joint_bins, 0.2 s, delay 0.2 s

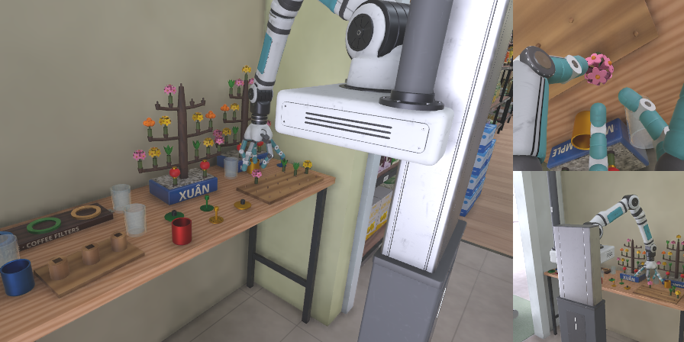R joints 26 56 100 0 24 -24, 526 -228 97, 0 0 -100, 100 -4 0, 44, tips 0 -30 147, 112 -36 129, 17 24 146, -18 24 146, -111 -36 131. Torso joints 848. Base. Camera -182 727 500, 56 -75 -34, -79 -61 5

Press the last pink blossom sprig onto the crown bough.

128 128 128 128 128 128 71 128 128 128 128 128 128 128 128 128 128 128 128 128 128 128 128 128 128 128
